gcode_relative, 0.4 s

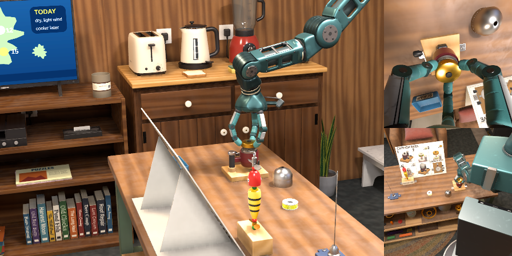R 470 272 105, 1 20 -98, 10 98 20, 43, tips 0 -30 152, 26 15 152, -26 15 152. Base. Camera 116 2051 697, 28 -92 -29, -96 -28 -3

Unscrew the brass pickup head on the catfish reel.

G91 G1 X0.5 Y0.5 Z0.4 A-0.1 B0.1 C47.9 S28.5
M100 (index) 0.2 -1.5 -0.2
